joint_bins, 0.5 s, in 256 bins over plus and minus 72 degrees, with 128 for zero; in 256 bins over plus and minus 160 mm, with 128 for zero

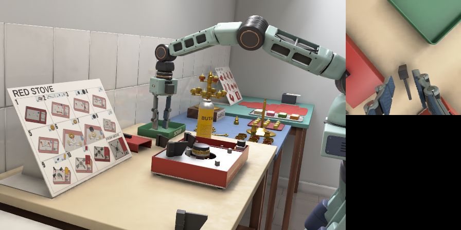R joints -14 65 -33 52 32 70 16, 700 6 911, 1 0 -100, -49 -87 -1, 37. Torso joints 385. Base. Camera 110 1331 1236, 37 -91 -19, -92 -39 8

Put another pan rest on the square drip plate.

128 130 129 127 128 127 128 69 128 128 128 128
